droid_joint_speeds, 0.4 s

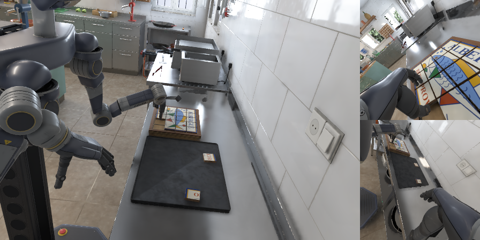R joints 102 61 -37 127 112 -114 -17, 243 -318 274, 0 0 -100, 74 67 0, 96, tips 15 -12 123, 21 106 124, 4 106 125, -13 107 122, -28 104 102. L joints 71 25 -47 93 -23 -89 63, 385 553 38, 1 16 -99, -1 -99 -16, 57, tips 15 -9 124, 24 -81 125, 6 -81 125, -10 -42 56, -22 -42 51. Torso joints 591. Base. Camera 434 -831 715, 4 89 -45, 99 2 12

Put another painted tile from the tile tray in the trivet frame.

[0.00, 0.00, 0.00, 0.00, 0.00, 0.00, 0.00, 0.00, 0.000, 0.000, 0.000, 0.000, 0.000, 0.000, 0.000, 0.000, 0.000, 0.000, 0.000, 0.000, 0.000, 0.000, 0.000, -0.33, 0.16, 0.03, 0.04, 0.04, -0.37, 0.16, 0.24, 0.000, 0.011, 0.000, 0.000, -0.019, 0.000, 0.000, -0.019, 0.000, 0.000, 0.005, 0.018, -0.001, 0.002, 0.014, 0.000, 0.000, 0.000, 0.000]
